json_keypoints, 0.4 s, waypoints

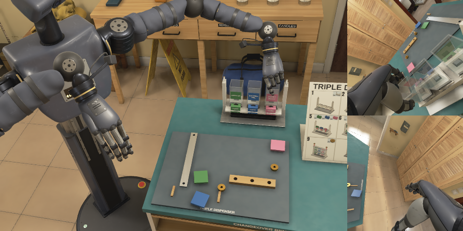R 484 -58 445, 0 0 -100, 100 0 0, 96, tips 15 -12 123, 21 106 124, 4 106 125, -13 107 122, -28 104 102. L 450 642 168, 21 15 -97, -61 79 -1, 36, tips 14 -12 125, 15 -80 126, 6 -45 63, -10 -43 56, -22 -42 51. Base. Camera 1115 -275 1123, -60 39 -70, 63 77 -12
{"right": {"points": [484.2, -58.1, 565.2, 426.0, -58.1, 445.3, 542.0, -58.1, 445.1], "thumb": [14.9, -12.0, 123.1], "index": [21.1, 105.6, 124.2], "middle": [3.9, 106.3, 125.3], "ring": [-12.5, 106.7, 121.6], "little": [-28.2, 104.4, 102.2]}, "left": {"points": [424.9, 624.1, 283.7, 432.8, 663.9, 167.4, 466.7, 619.8, 167.9], "thumb": [14.4, -11.8, 124.6], "index": [14.8, -80.1, 125.6], "middle": [6.3, -44.7, 62.9], "ring": [-10.3, -42.9, 56.2], "little": [-22.0, -42.0, 51.0]}, "base": [0.0, 0.0, 0.000]}

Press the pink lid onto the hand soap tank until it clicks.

{"right": {"points": [483.9, -58.3, 565.3, 425.8, -58.2, 445.4, 541.8, -58.2, 445.3]}, "left": {"points": [424.9, 624.3, 320.0, 432.2, 664.8, 203.6, 467.4, 619.1, 204.2], "thumb": [15.4, -10.3, 124.6], "index": [14.9, -82.4, 125.6], "middle": [6.3, -43.7, 73.8], "ring": [-10.3, -40.5, 62.7], "little": [-21.6, -39.7, 56.8]}}
